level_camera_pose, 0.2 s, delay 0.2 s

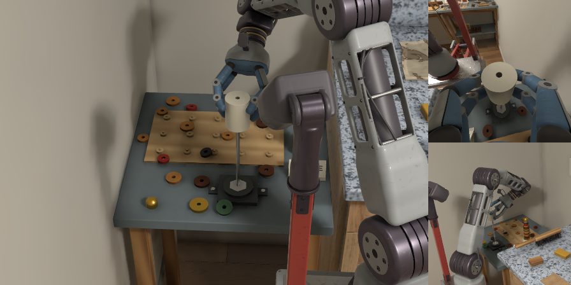R 29 891 1181, -21 53 -82, -97 1 25, 38, tips 19 -27 146, 18 27 146, -18 29 146, -18 -30 146. Camera 1118, -1 64 77, 100 2 0
R507723545479553418403501525038t500500500i500500500m500500500r500500500

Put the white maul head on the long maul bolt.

R507741545479553418403501525023t500514495i500477492m500476492r500526492
